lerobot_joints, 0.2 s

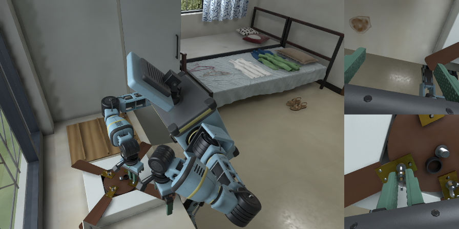R joints 123 -4 -97 96 94 -84 -114, 380 101 117, 1 -2 -100, 55 -83 2, 14. L joints 148 83 -87 124 -67 115 -134, 334 400 305, -1 0 -100, 0 -100 0, 110. Torso joints 396. Base. Camera 530 932 1089, -33 -75 -58, -92 40 0
{"right_j1.pos": 122.5, "right_j2.pos": -3.7, "right_j3.pos": -96.7, "right_j4.pos": 95.9, "right_j5.pos": 93.6, "right_j6.pos": -83.6, "right_j7.pos": -114.3, "right_grip.pos": 12, "left_j1.pos": 148.4, "left_j2.pos": 83.1, "left_j3.pos": -87.4, "left_j4.pos": 124.1, "left_j5.pos": -66.5, "left_j6.pos": 114.8, "left_j7.pos": -133.7, "left_grip.pos": 100, "t1.pos": 396.4, "forward.pos": 0.0, "left.pos": 0.0, "turn_left.pos": 0.0}

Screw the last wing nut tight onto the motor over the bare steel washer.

{"right_j1.pos": 122.2, "right_j2.pos": -3.8, "right_j3.pos": -96.9, "right_j4.pos": 95.5, "right_j5.pos": 93.3, "right_j6.pos": -83.5, "right_j7.pos": -114.5, "right_grip.pos": 6, "left_j1.pos": 148.4, "left_j2.pos": 83.1, "left_j3.pos": -87.4, "left_j4.pos": 124.0, "left_j5.pos": -66.5, "left_j6.pos": 114.8, "left_j7.pos": -133.8, "left_grip.pos": 100, "t1.pos": 396.4, "forward.pos": 0.0, "left.pos": 0.0, "turn_left.pos": 0.0}
